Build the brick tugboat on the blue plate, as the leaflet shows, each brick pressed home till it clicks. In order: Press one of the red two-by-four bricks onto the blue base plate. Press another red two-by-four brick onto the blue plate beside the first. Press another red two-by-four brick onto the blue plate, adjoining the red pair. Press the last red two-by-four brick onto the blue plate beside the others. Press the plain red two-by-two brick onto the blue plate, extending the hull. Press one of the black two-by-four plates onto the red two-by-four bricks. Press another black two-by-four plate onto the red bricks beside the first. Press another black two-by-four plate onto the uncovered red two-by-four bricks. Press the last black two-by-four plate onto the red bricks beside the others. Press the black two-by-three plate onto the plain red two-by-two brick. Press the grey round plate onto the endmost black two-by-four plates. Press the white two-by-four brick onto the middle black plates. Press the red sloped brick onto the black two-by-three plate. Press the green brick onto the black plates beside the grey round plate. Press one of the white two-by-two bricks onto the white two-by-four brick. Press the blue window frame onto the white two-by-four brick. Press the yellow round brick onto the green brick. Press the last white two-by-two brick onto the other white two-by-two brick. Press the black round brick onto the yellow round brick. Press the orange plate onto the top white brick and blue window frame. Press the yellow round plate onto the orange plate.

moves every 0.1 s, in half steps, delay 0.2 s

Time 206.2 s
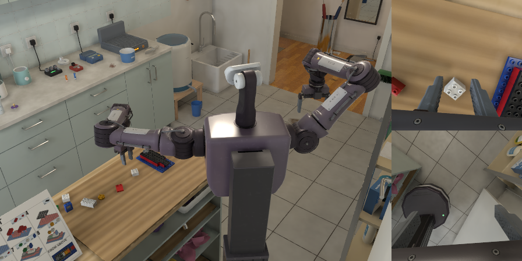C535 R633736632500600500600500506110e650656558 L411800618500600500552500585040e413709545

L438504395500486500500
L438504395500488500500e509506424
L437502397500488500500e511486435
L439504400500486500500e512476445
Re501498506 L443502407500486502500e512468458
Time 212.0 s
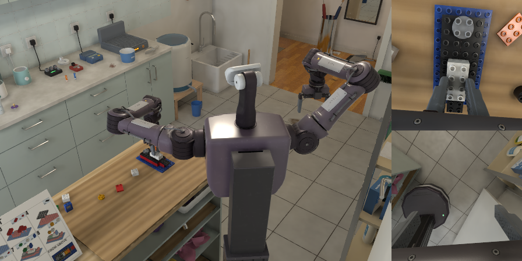C535 R633737632500600500600500506110e650657558 L445800635501600500562500578025e421708569

L503500497
L504500499
hold
L502500500
L500498502
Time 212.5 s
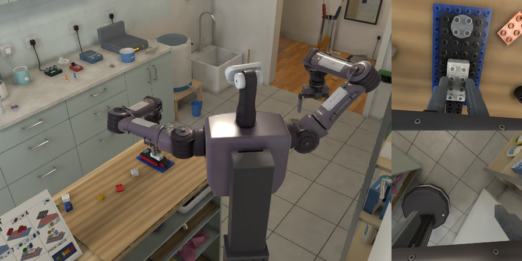C535 R633737632500600500600500506110e650656558 L446801636500600500562500578025e421708570

L498498502
hold
L497498495
hold
L499498494
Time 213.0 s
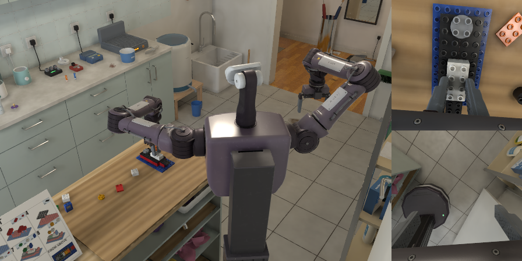C535 R633737632500600500600500506110e650656558 L446801636501600500563500578025e422708570

hold
L503500497
L502506498
L502514498
L502524498500500500500
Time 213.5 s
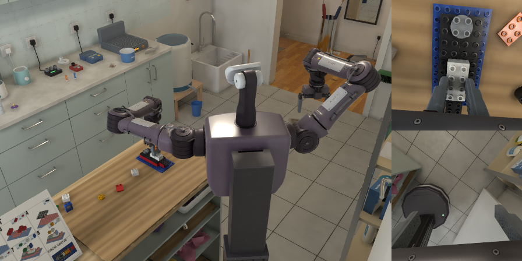C535 R633737632500600500600500506110e650656558 L446801635500600500562500578025e421708570

L502532498
L500530498
hold
hold
L500512498500500500510
L501500496500500500511
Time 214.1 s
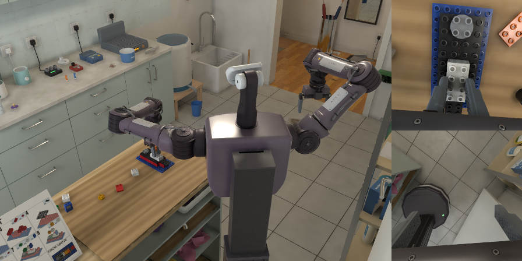C535 R633737631500600500600500506110e650656558 L446802635500600500562500578025e422709571

L501498496
hold
L501498496
L501494496
L499476496500496500500
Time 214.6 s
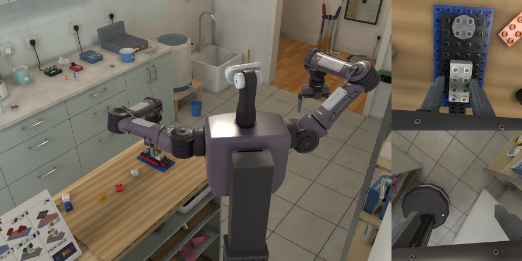C535 R633737632500600500600500506110e650656558 L446802636500600500562500578036e421709570

L496460491500490500510e496480491
L486466478500474500500e492484482
L475484466500454500500e485498468
L469496458500442500500
L467500457500438500500
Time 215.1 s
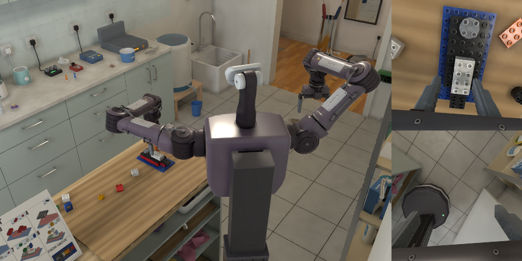C535 R633737632500600500600500506110e650657558 L444796634500600500554500584046e420706567

L467500456500438500500
L467502456500438500500
L467506456500436500500
L467506456500436500500
L467506456500436500500
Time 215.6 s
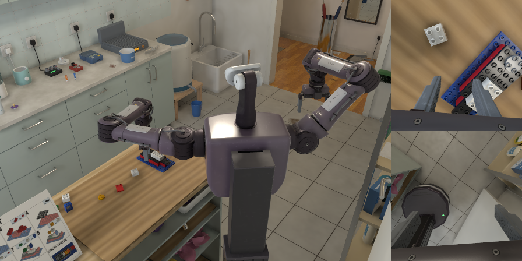C535 R633737632500600500600500506110e650656558 L435796622500600500499500600046e415708554

L467506456500436500500
L467506456500438500500
L469506456500438500500
L469506456500436500500
L467506456500436500500
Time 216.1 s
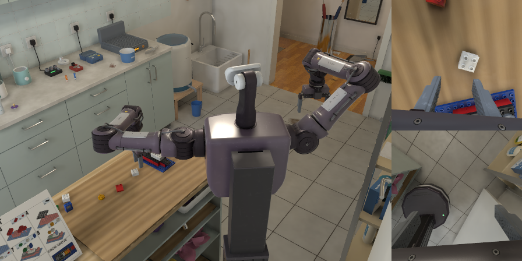C535 R633737632500600500600500506110e650656558 L426798610500600500441500581046e413711540

L467504456500436500500
L467504456500436500500
L468506454500438500500e507508461
L469506456500438502500e507512463
L471506458500440500500e506508466
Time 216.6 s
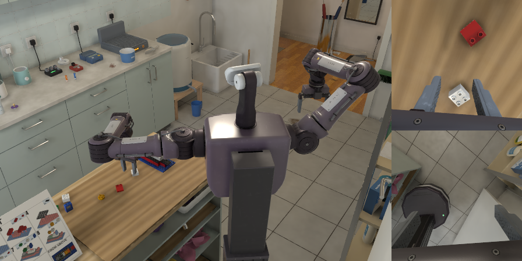C535 R633737632500600500600500506110e650656558 L416800598500600500405500531046e413712527

L472506461500444500500e505494470
L475504466500452500500e503488476
L482502471500462500500e502492484
L488500481500474500500e502496490
L492498488500484500500e501498494
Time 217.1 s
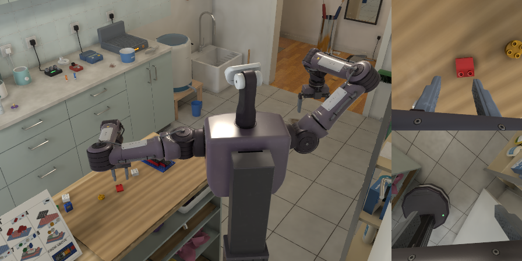C535 R633736632500600500600500506110e650656558 L408802588500600500402500481046e415712517

Le500498500
hold
hold
L500518498500500502500
L500538498
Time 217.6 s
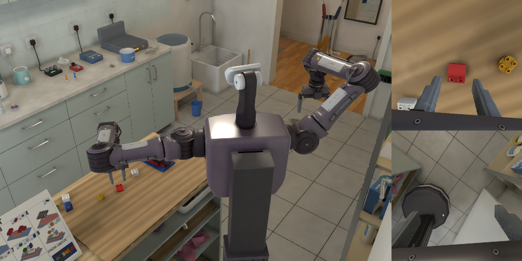C535 R633737632500600500600500506110e649656558 L406802585500600500407500464046e415712515

L500542498
L502536498
L503524497
L503512497502500500460
L500504498502500500460
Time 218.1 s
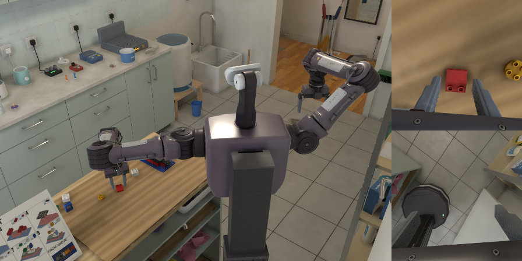C535 R633737632500600500600500506110e649656558 L405811585499600499407499464046e414712518

L500502498500500500460
hold
L502498498500500500469
hold
hold
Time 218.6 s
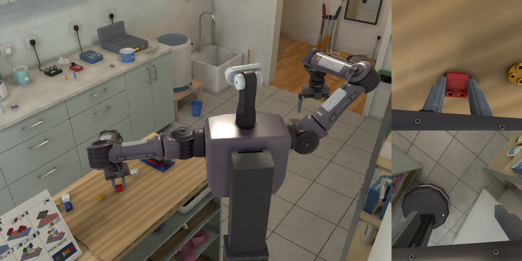C535 R633737632500600500600500506110e649656558 L405813584499600500407499464031e414711519

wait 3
L507484504500508500500
L516472510500520500500
L527476518500536500500
L535484525500548500500
L542488530500556500500
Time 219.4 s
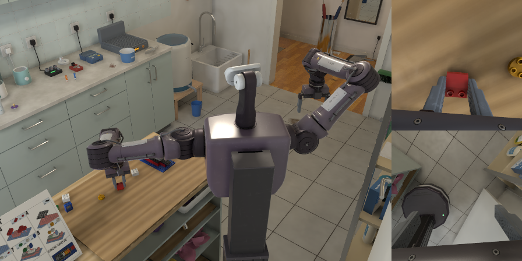C535 R633737632500600500600500506110e649656558 L407810586500600500404500470030e414711518

L544488533500560500500
L544486531500562500500
L544486531500562500500
L544488531500560500500
L546488533500560500500
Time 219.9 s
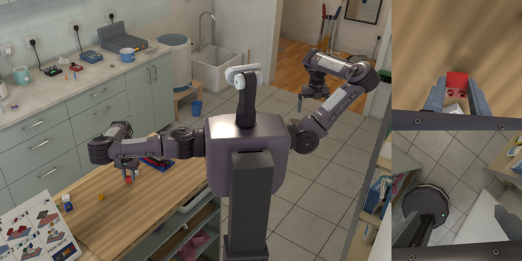C535 R633737632500600500600500506110e649656558 L417807593500600500402500518030e413711525

L546486533500562500500
L544486531500562500500
L544488531500562500500
L544488531500562500500
L546486533500562500500
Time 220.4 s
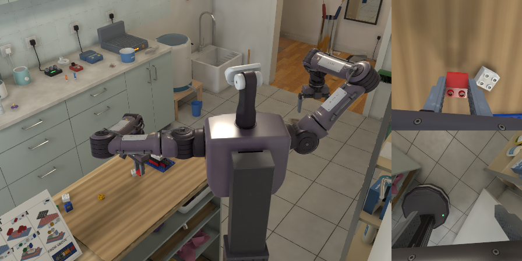C535 R633737632500600500600500506110e650656558 L430803604500600500433500574030e413712536

L546486533500562500500e504496552
L544486533500560500500e507494551
L544488533500560500500e511498552
L544488531500562500500e511496552
L542488530500562500500
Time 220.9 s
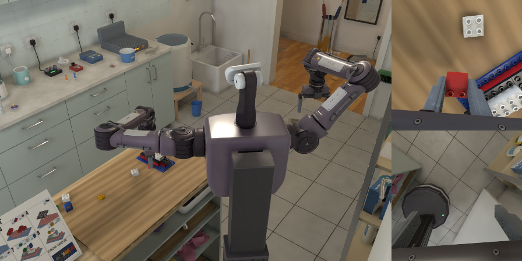C535 R633737632500600500600500506110e650656558 L442800613500600500487500599030e414712549

L540496530500558500500
L539504527500552500500
L532508522500544500500
L525508516502536498500
L518506510502526498500
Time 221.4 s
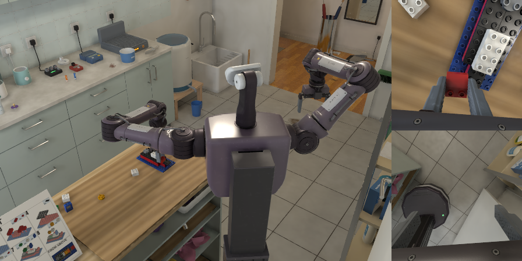C535 R633737632500600500600500506110e650656558 L454799622499600500542501591030e418711562

L513502507500518500500
L507502504500510500500
L504500501500504500500
hold
hold
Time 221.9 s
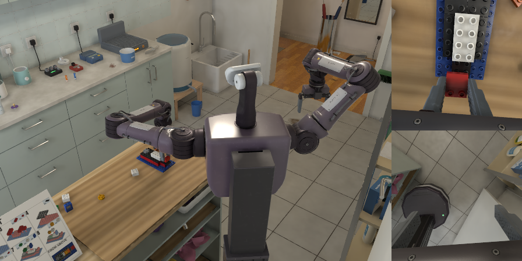C535 R633737632500600500600500506110e650656558 L458801625500600500562500579030e420712567

hold
L502506502
L501512506500498500500
L501514504
L500512500500498500500
L501506496
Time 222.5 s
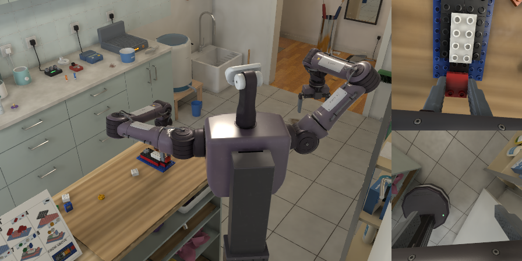C535 R633737632500600500600500506110e650656558 L459802626500600500562500578030e420712568

L503502497
L505500497
L504500499
L502500500
L502500502
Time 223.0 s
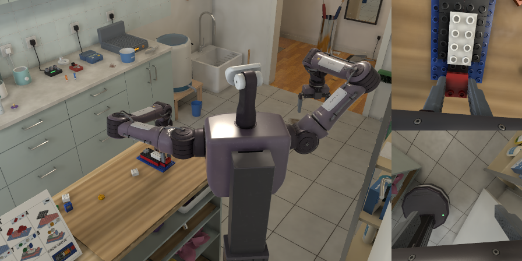C535 R633737632500600500600500506110e650656558 L459804627500600500561500579030e421713568

L500498502
L498500502
L496500499
L497500495
hold
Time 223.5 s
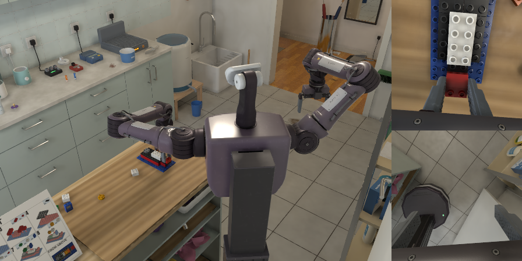C535 R633737632500600500600500506110e650656558 L459804627500600500561500579030e421713569

L497500493
L499500494
L503500497
L502506498
L502512500
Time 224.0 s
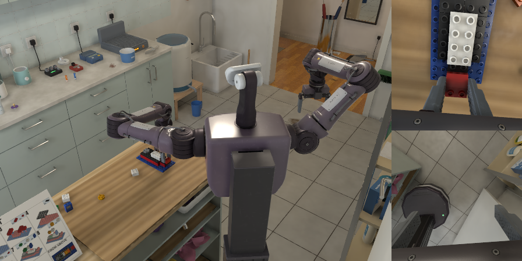C535 R633737632500600500600500506110e650656558 L459804627500600500561500579030e421713568

L500518500
L500522500
hold
hold
hold
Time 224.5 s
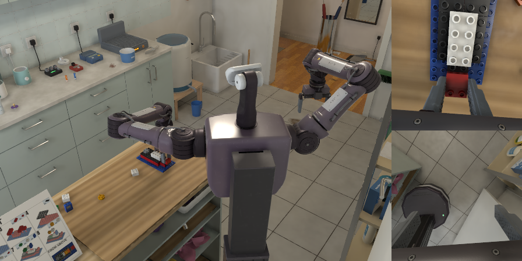C535 R633737631500600500600500506110e650656558 L459805627499600500561501579030e421713569

L500510498500500500510
L500500498500500498511
L500498498
hold
hold
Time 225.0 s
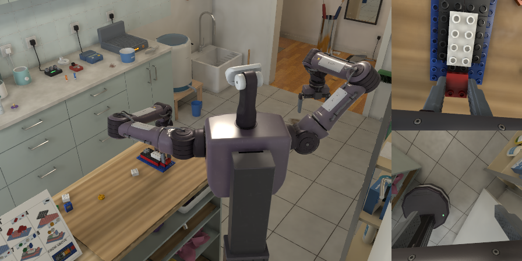C535 R633737632500600500600500506110e649657558 L459805627500600500561501579030e421714569

L501494496
L499474496e500486502
L493456494500498500504e495470493
Re496500509 L463460475500492500500e485470468
L431474453500484500500e474484435
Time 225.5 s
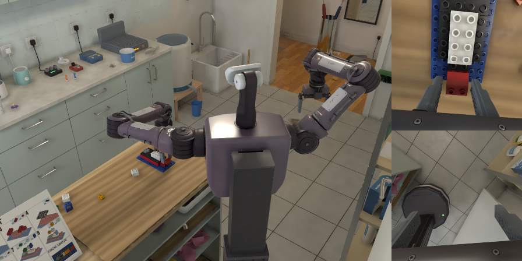C535 R633737632500600500600500506110e650656558 L459803627500600500561500579041e420712568

L409490440500478500500
L398500434500478500500
L397502431500478500500
L398502434500476500500
L398502434500476502500
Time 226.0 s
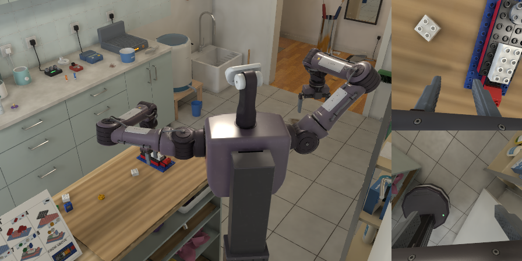C535 R633737632500600500600500506110e650657558 L440797615500600500549500587045e414710549

L398502434500476502500
L398502434500476500500
L399502432500476500500
L399502432500478500500e506494454
Re499498506 L398502434500478502500e505478468
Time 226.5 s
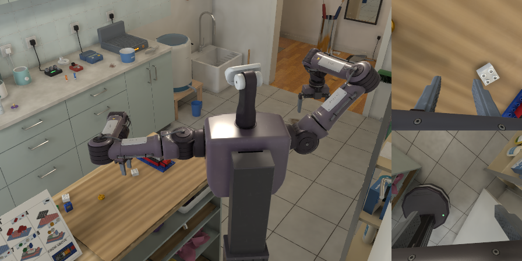C535 R633737632500600500600500506110e650657558 L414798598500600500530500596045e413713525

L398502434500476502500e507470479
L400500434500476502500e505470489
L400500434500476500500e501480496
L400502434500476500500
L398500434500476502500
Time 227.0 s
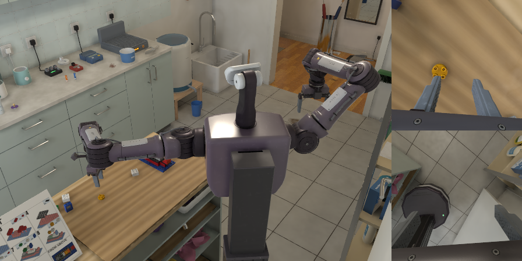C535 R633737632500600500600500506110e650656558 L382799578500600500505500600045e415707516

L400500434500478502500
L409500438500480502500
L418502444500480502500
L435504454500484502500
L450506466500488502500
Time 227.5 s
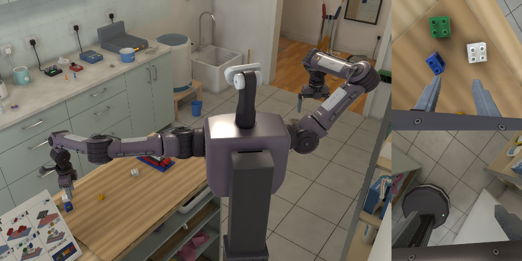C535 R633736632500600500600500506110e650656558 L354800560500600500483500599045e414707522

L462508471500490500500
L471512475500492500500e504548579
L479504485500494502500e507532551
L486494491e506516528
Le502504511
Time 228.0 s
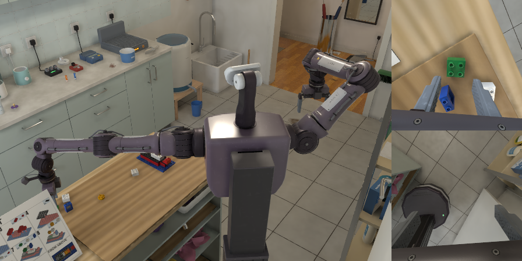C535 R633737632500600500600500506110e650657558 L341802551501600500473500596045e413717542

hold
hold
hold
hold
hold
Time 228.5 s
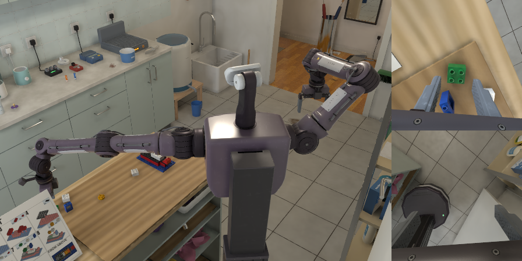C535 R633737632500600500600500506110e650657558 L339802550500600500471500596045e414719545

L505498497
hold
hold
L504498499
hold
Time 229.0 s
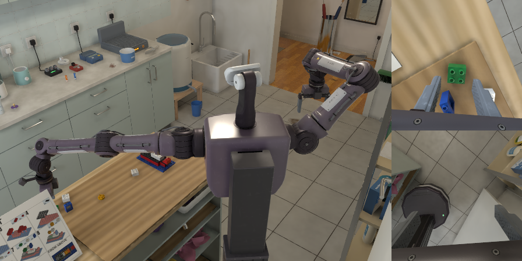C535 R633737632500600500600500506110e650657558 L339802550500600500471500596045e414719545

L504506499
L506526499
L507538497502498500500
L505538497e500510490
L502530498
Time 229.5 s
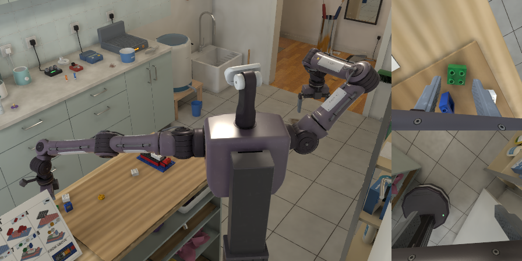C535 R633737632500600500600500506110e650657558 L339805550500600500471500596045e413719543

L504520501
L502508500500500502460
L502502498500500502460
L503500497500500500460
hold
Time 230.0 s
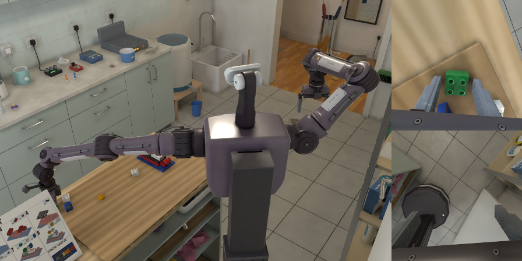C535 R633737632500600500600500506110e650657558 L339813550500600500470500595045e413720541

L503498497500500500460
L502498498500500500469
hold
hold
hold
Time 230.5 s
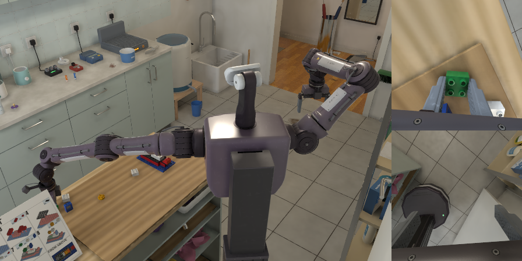C535 R633737632500600500600500506110e650657558 L339813550500600500470500595030e414721542

L506474499
L509448504
L523430516500504500500
L540426530500510500500
L558446544500516500500
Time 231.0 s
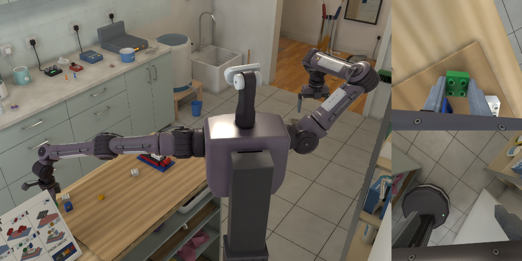C535 R633737632500600500600500506110e650657558 L339808551500600500470500595030e413718541

L569476557500518500500
L577492569500520500500
L583496576500524498500
L588496582500524498500
L590496582500524500500
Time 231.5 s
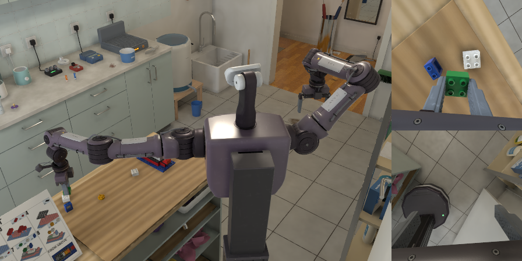C535 R633736632500600500600500506110e650657558 L355797565499600500484500599030e413710523

L590494580500524500500
L588496580500524498500
L588496582502524498500
L588496582500524500500
L588494582500526500500
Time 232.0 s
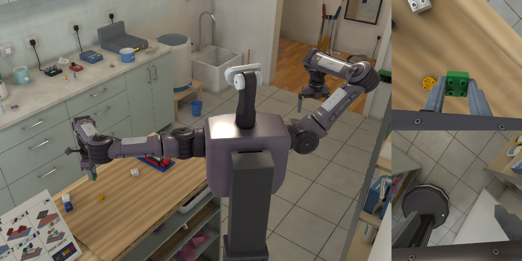C535 R633737632500600500600500506110e650657558 L379796588499600500508500600030e413710525

L588496580500526500500
L590494580500524500500
Re500500502 L590494580500524498500e505502575
L588494582502524498500
L586492581502524500500
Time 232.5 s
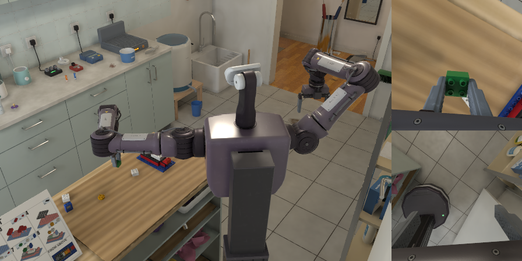C535 R633737632500600500600500506110e650657558 L401795609499600500529500596030e413712540

Re499500506 L585498575500524500500e523494589
Re499500504 L580498572500522500500e529480587
Re499500504 L569498565502518500500e531474579
Re493494505 L556504550500516500500e532476567
L543510537500512500500e527480551
